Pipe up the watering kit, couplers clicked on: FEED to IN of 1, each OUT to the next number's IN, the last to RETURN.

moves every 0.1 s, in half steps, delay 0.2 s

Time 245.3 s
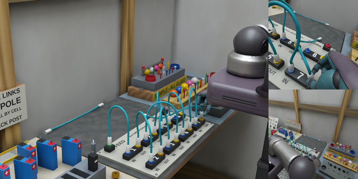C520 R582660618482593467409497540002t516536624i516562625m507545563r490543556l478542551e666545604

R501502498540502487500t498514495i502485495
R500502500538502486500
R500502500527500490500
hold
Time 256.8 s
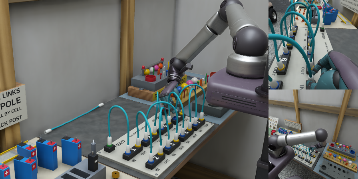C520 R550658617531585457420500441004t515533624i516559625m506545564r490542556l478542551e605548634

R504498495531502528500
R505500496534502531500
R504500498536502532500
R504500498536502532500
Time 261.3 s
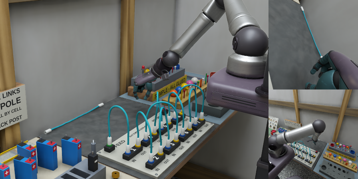C520 R510652641496597525400496500011t515528624i516565626m506543574r490540564l479539559e598533630

R388514549528536489500
R387514550528534489500
R387514550530534487500e310536377
R384514551531532488500e336562382
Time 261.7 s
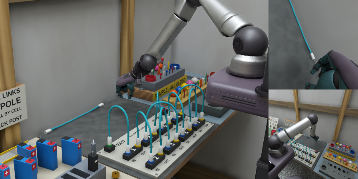C520 R492655650509592538402501522011t515528624i516565626m506543574r490540566l479539560e565531621

R383516550532532487500e372594407
R391526546532530487500
R406540539531528486500
R435552526530526487500
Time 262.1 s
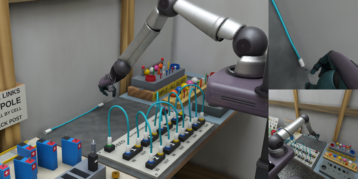C520 R472657660524583550409502540011t515528624i516565626m506543574r490540566l479539560e537540602

R462554514527522488500
R486540505519514492500
R499520502511506496500
hold
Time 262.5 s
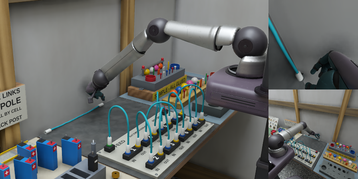C520 R461665665538572558416501554011t515528624i516565626m506543574r490540566l479539560e527564595

R503498502
hold
R502500501
R502510504503500500500
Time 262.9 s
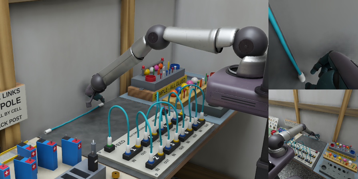C520 R461666665540570560417500556011t515528624i516565626m506543574r490540566l479539560e526570593

R502522507
R502532507
R504534505
R504530501
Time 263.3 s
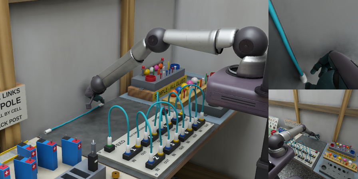C520 R461669666540569560417500556011t515528624i516565626m506543574r490540566l479539560e526573593

R504522501
R503512500
hold
R503504500500500500500
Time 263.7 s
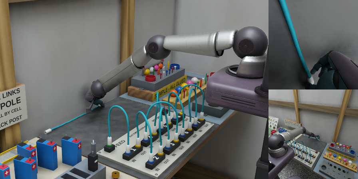C520 R461674666540569561417500556011t514528624i516565626m506543574r490540566l479539560e527580592

hold
hold
R506502499t503500500
hold
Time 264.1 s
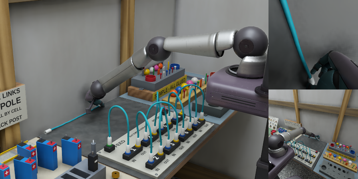C520 R461674666540568561417500556012t513527624i516565626m506543574r490540566l479539560e527581592

Rt504501500
Rt503505500i500495500
Rt502505500
Rt502505500i500494500
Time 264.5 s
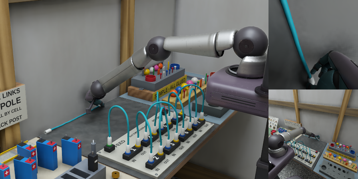C520 R461674666540568561417500556011t513528624i516564626m506543574r490540566l479539560e527581592

R503500500500500500500t502506500i500494500
R503500500i500494500
Rt503503499i501497499
Rt503508498i502492497m500500498r500500499l500500499
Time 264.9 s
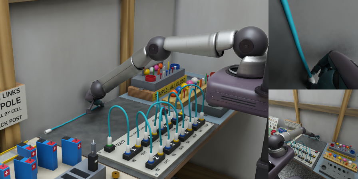C520 R461674666541568561417500556005t513531625i516559626m506543574r490540566l479539560e527581592

Rt503514496i502487495m500500497r500500497l500500497
R503498500t503516495i502486494m500500497l501500497
R503488500500496507500t503516495i502485495m500500497r500500497
R506472502496492515500t503514496i502488496m500500497r500500497l501501498
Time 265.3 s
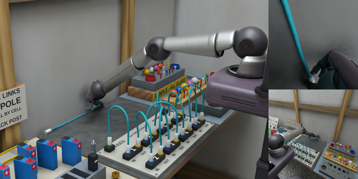C520 R461674666541568561417500556004t513532624i516558626m506544572r490540564l479539558e527581592

R516444509493488520500t503509498i501492498m500500497l500500498
R527418518490486523500t502507499i501493498m500500497r500500497l500500498
R541396528488484523500t502508498i501492497m500500497l500500498
R555386536486482522500t501508498m500500497r499501498
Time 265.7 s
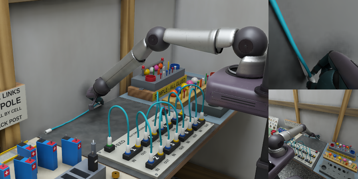C520 R461669667532572561414494551004t514532624i516558626m506544569r491540561l479540555e527572594

R566386545483482520500m500501498l500501499
R573390550481480518500t501510497i502491497m500501498r500501499l500501499
R578394553481480516500t501512497i502489497m500501498r500501498l500501498
R580396557481478516500t501513496i502488496
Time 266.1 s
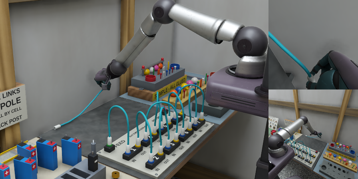C520 R469650673516580557410487543004t514532625i516558625m507545565r490541559l479540553e532546599

R581398558480478513500t501514496i502486495r500501498
R584400561479478512500t501515495i502485494m500500499l500501499
R586402562478478509500t502515495r500501499
R589406562477478508500
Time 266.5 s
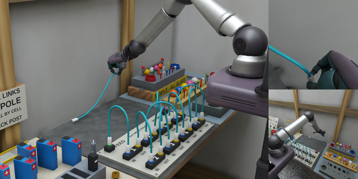C520 R482633682502587549407484533004t513532625i516558626m507545564r490542556l478541551e555529613

R593410560476478505500r499501500
R599414554475478504500e612486521
R608428539475480504500
R616448519475480504500
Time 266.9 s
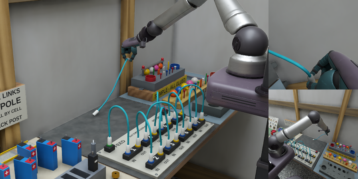C520 R497618692494593536404485523004t513532624i516557625m507545563r490543556l478542551e581522622

R617486488474482501500
R613520462474482498500
R602548441472482497500
R593562430472482497500
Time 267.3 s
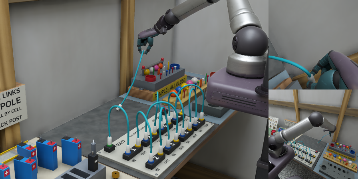C520 R517611694490597521402487514004t513532624i516557625m507545563r490543556l478542551e598520624

R586570425472484497500
R582572424472484497500t502513496i502488496
R579574422471486496500t502515495i503486495
R576574419471486496500t501511497i501491497
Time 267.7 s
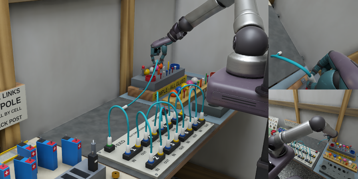C520 R535624680490600502401490505004t513532624i516557625m507545563r490543556l478542551e613524625

R571574416472486494500t501509498i501492497
R568574413472486494500t501507498i500493498m500500501
R561572408470488493500r500500501l501499501
R559570404470488493500m500499501
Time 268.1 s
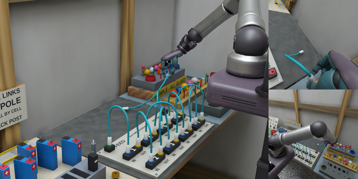C520 R546635667493599487400493499004t513532624i516558626m507545563r490543556l478542551e618528626

R551566396470488493500m500499501
R542562394470488493500e503528510
R530556400470490493500e492526511
R520548413472490491500e485530514
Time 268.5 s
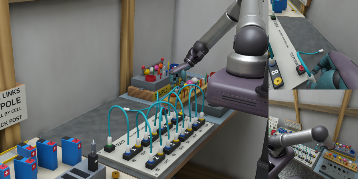C520 R556647650499595469400496492004t513532624i516559626m507544564r490543557l478541552e622533628

R512536434472490491500e478534516
R508526453473492492500e475536516
R503514472479494494500
hold
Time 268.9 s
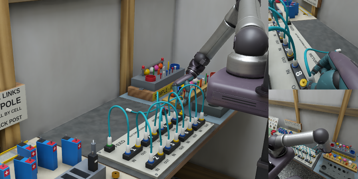C520 R560655636505588453401499487004t513532624i516559626m507544564r490543557l479541552e620539630

hold
hold
hold
hold
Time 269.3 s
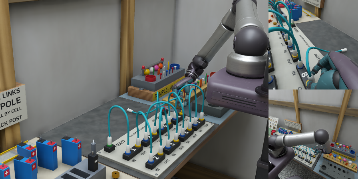C520 R560656633508585447401500485004t513532624i516559626m507544564r490543557l479541552e617542632

hold
hold
hold
Rt500507498i501491497m500500501r500499501l500500501
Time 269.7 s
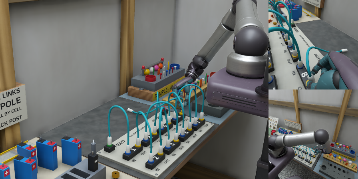C520 R560656633508585447401500485004t513532624i516559626m507544564r490543557l479541552e617542632

hold
hold
hold
hold
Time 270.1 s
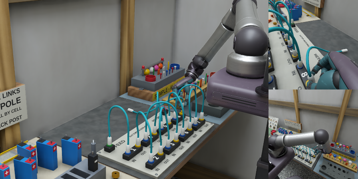C520 R560656633508585447401500485004t513532624i516558626m507544565r490542558l478541553e617542632

hold
hold
hold
hold
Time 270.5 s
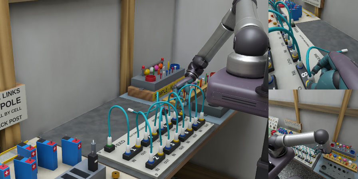C520 R560656633508585447401500485004t513532624i516558626m507544565r490542558l478541553e617542632

hold
hold
hold
hold
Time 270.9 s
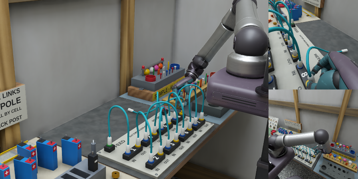C520 R560656633508585447401500485004t513532624i516558626m507544565r490542558l478541553e617542632

hold
hold
hold
hold
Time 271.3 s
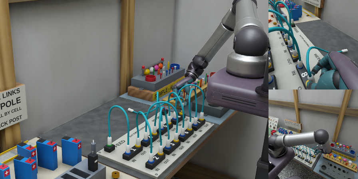C520 R560656633508585447401500485004t513532624i516558626m507544565r490542558l478541553e617542632

hold
hold
hold
hold
